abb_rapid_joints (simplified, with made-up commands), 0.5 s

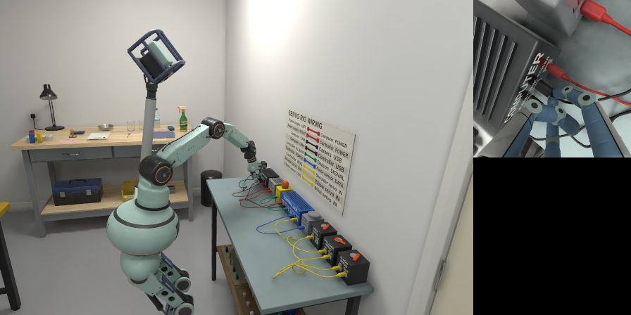R joints -32 53 64 -23 40 -133, 607 349 43, 35 1 -94, -94 0 -35, 16, tips 0 27 101, 8 6 145, -8 6 145. Torso joints 266. Base. Camera -7 -1339 795, 25 92 -32, 97 -25 3
MoveAbsJ [-32.5,53.1,64.4,-23.2,39.9,-132.7], v10, fine, tool0;
g_MoveTo 15.8;
Set_thumb [0.0,27.4,100.6];
Set_index [7.7,6.0,144.9];
Set_middle [-8.4,6.3,145.0];
Set_torso [265.7];
Set_base [0.0,0.0,0.0];

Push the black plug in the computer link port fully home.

MoveAbsJ [-32.2,53.7,63.2,-23.1,40.0,-133.2], v10, fine, tool0;
g_MoveTo 13.7;
Set_thumb [0.0,27.5,100.5];
Set_index [-7.8,-3.2,134.8];
Set_middle [7.8,-3.8,133.8];
Set_base [0.1,0.0,0.0];
